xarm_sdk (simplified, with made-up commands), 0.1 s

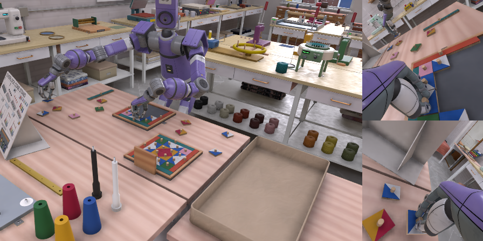R 700 -425 59, 0 -1 -100, 88 -47 1, 5, tips 15 37 124, 24 57 125, 6 57 126, -10 41 65. L 561 107 33, -2 0 -100, -18 98 0, 9, tips 15 -33 124, 24 -57 126, 6 -58 125, -10 -40 65. Base. Camera 1781 924 777, -81 -37 -46, -45 89 7
right.set_servo_cartesian([699.7, -425.2, 59.1, 179.7, 0.2, 61.9])
right.set_gripper_position(43)
right.move_thumb(15.0, 37.2, 124.5)
right.move_index(24.1, 57.3, 124.9)
right.move_middle(6.3, 56.7, 125.7)
right.move_ring(-10.4, 40.6, 64.5)
left.set_servo_cartesian([560.7, 107.1, 33.2, -179.9, -1.0, -169.8])
left.set_gripper_position(84)
left.move_thumb(15.0, -33.0, 124.2)
left.move_index(23.8, -56.8, 125.7)
left.move_middle(6.3, -58.2, 124.8)
left.move_ring(-9.8, -40.3, 64.6)
base.move(0.0, 0.0, 0.0)

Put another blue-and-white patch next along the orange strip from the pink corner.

right.set_servo_cartesian([679.3, -387.9, 69.0, 179.7, -0.3, 68.9])
right.set_gripper_position(9)
right.move_thumb(15.0, 39.7, 123.8)
right.move_index(23.8, 56.0, 125.6)
right.move_middle(6.3, 55.3, 125.0)
right.move_ring(-10.4, 40.6, 64.4)
left.set_servo_cartesian([560.7, 107.1, 37.1, -179.9, -1.0, -169.8])
left.set_gripper_position(187)
left.move_thumb(15.0, -26.0, 124.2)
left.move_index(23.8, -66.7, 125.7)
left.move_middle(6.3, -65.2, 124.8)
left.move_ring(-9.8, -40.3, 65.6)
